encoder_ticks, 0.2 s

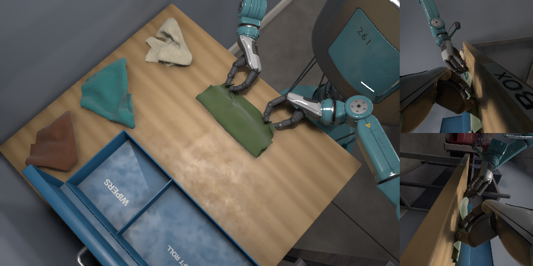R joints -9 61 -29 126 26 -2 -43, 389 -187 873, 82 14 -55, 0 97 25, 15, tips 15 31 124, 21 62 125, 4 59 125. L joints 60 25 -114 124 -35 -66 35, 362 -34 872, 83 -8 -55, -6 97 -22, 14, tips 15 -32 124, 21 -63 125, 4 -59 125. Torso joints 317. Base. Camera 713 105 1773, -17 -24 -96, -82 57 1
1944,2747,1716,3485,2340,2021,1554,15,15,31,124,21,62,125,4,59,125,2728,2336,749,3459,1647,1295,2443,14,15,-32,124,21,-63,125,4,-59,125,317,0,0,2048

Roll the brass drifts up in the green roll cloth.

1945,2747,1716,3485,2341,2021,1554,14,15,31,124,21,61,125,4,61,125,2728,2336,749,3459,1647,1295,2443,15,16,-32,124,21,-62,125,4,-61,125,317,0,0,2048
